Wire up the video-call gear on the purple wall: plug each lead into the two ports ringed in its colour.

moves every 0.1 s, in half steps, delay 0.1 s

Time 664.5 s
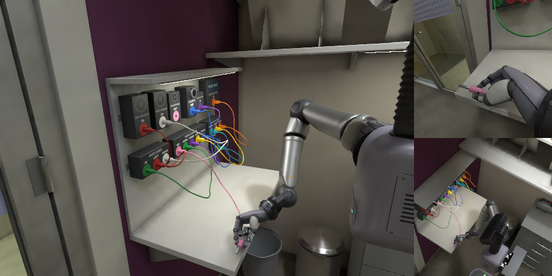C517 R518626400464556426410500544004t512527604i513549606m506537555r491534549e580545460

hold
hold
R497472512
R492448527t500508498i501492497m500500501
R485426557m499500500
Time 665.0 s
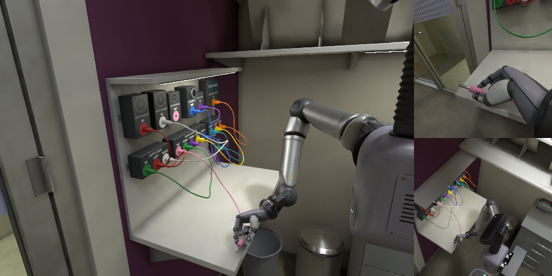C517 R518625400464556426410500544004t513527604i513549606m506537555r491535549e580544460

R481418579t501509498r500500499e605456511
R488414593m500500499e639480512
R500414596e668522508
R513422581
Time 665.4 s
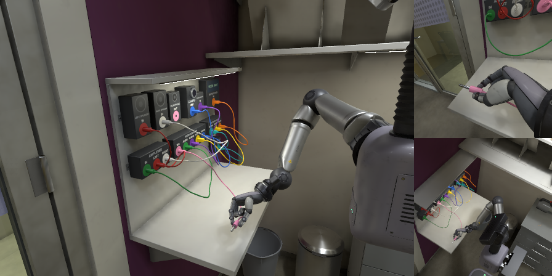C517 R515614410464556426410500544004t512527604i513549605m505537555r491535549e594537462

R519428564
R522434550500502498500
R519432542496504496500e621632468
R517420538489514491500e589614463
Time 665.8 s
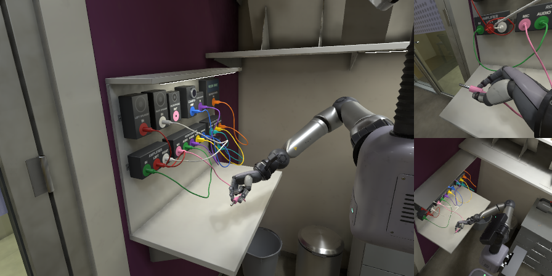C517 R517602422463556426410500544003t512527605i513549605m505537555r491535549e620547462

R513408535481524484500e561586467
R509400535480534476500
R501396532482538472500t501510497i502490497m500500499r500501499
R494398528491540469500t501512496i502488496
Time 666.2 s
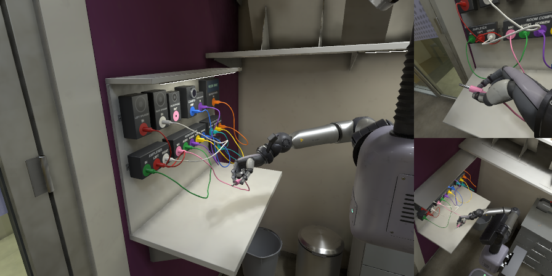C517 R520589428460553425415509552003t512527605i513549605m505537555r491535549e631562457

R488400523501542470500t501513496i502487496m500501498r500501499
R483404517512542475500t501514496i502485495
R481408514522542478500t502516495i503484494
R481416512527542484500i503483493
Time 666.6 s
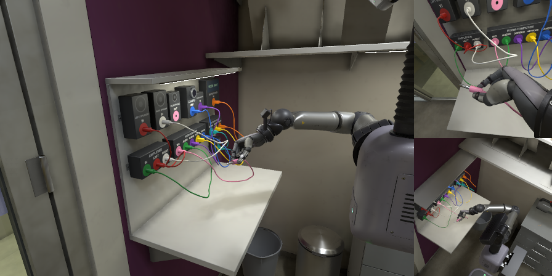C517 R518574432454558433430523568003t512528604i513549606m506538553r491536547e628556459

R481424510533540489500t501512496i502488495r500500499e451404506
R483434511537538493500t501508498i501492497e452412500
R483440509539538495500m500500501r500499500e450414496
R481444508538538497500r500500501
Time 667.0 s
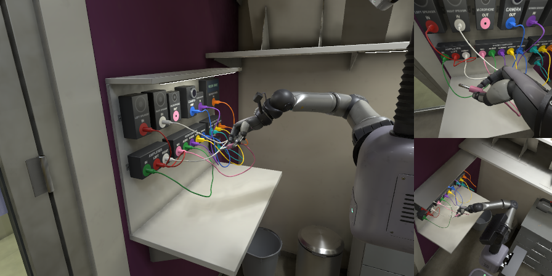C517 R515562435447571454448515584004t512528605i513549606m506538553r491536547e621541460

R481448508536538501500
R481452512536538503500
R481456514536540505500
R480460518536542505500
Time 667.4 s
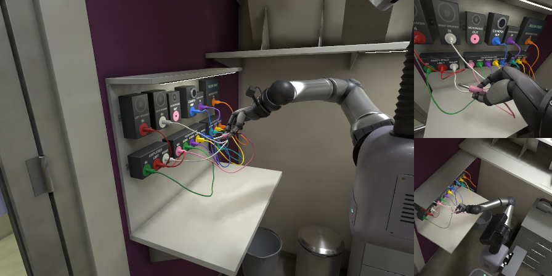C517 R512554438440578484469496595004t512527605i513549606m506538554r491536548e612525458

R478464520534542507500
R478470522532542507500
R476476526529544509500
R474480528529544509500
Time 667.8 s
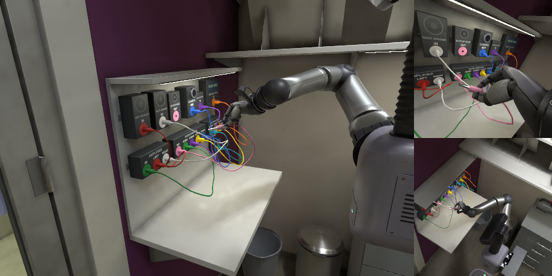C517 R509549443437577511490478597004t512527605i513549606m506538554r491536548e602515453

R471484532529546511500
R469490532527546510500
R465492533525546510500
R461496535525546510500
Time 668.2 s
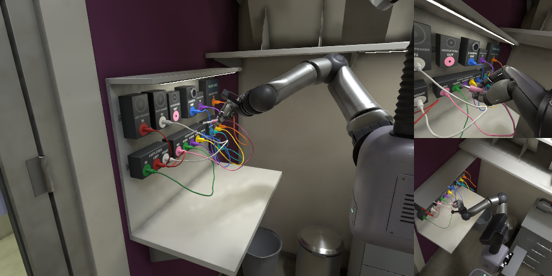C517 R505546448439571534512466593004t512527605i513549606m506538554r491536548e593509448

R455498538523546510500e402480446
R442500543519540510500
R429500550515532509500
R419500551511520507500
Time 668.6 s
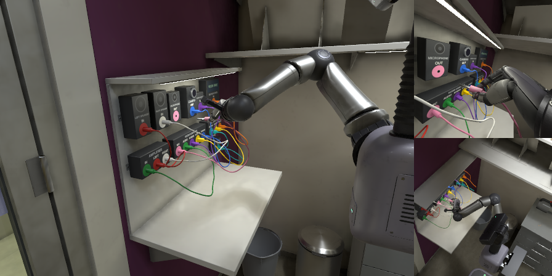C517 R499546455446563556535457583004t512527605i513549606m506538554r491536548e578506441

R420500549t501509497i501491497
R439500535t501511497i501489497
R464498519t502513496i502488496
R486498505500500500500t502514496i503486495m500500499r500500499
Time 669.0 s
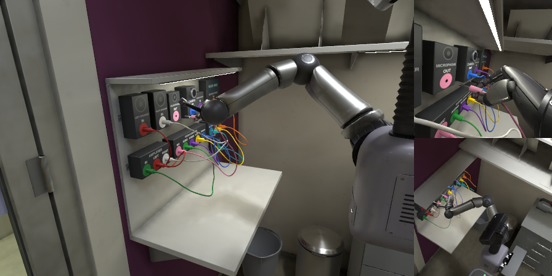C517 R487546463450559563544454577004t512528605i513549606m506538554r491536548e567509436

R498496500t501509498i502491497
Rt501508498
Ri500492497m500499501r500500501
hold
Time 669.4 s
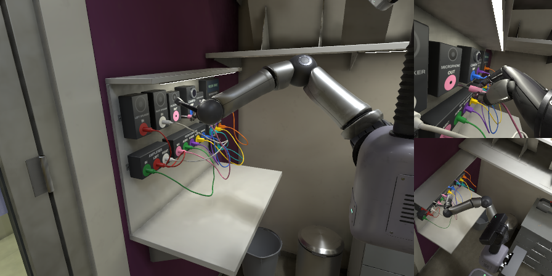C517 R485546464450559563544454577004t513527605i514549606m506538553r491536547e566510436

Rt501509497
hold
hold
hold
